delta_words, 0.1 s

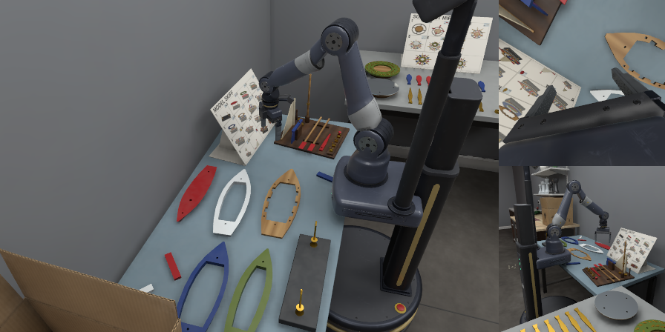R 52 871 1283, 0 100 0, 47 0 -88, 110. Base. Camera 1788, -3 64 77, 100 4 0

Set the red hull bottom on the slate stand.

R left 53 down 18 near 29 ccw 7 B500500500
